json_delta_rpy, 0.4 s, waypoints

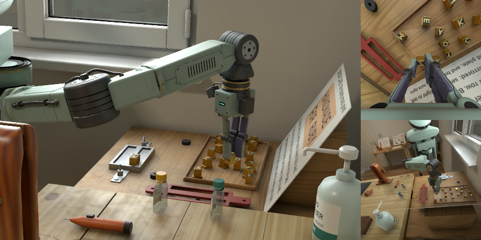R 774 -68 84, 0 0 -100, 75 66 0, 17. Base. Camera 635 -1395 585, 1 95 -31, 100 0 4

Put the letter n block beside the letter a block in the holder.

{"arm": {"position": {"x": -101.9, "y": 38.2, "z": 8.1}, "rotation": {"roll": 0.0, "pitch": 0.0, "yaw": -24.4}, "grip": 0.09}, "base": {"forward": -0.1, "left": -0.2, "turn_left": 0.0}}
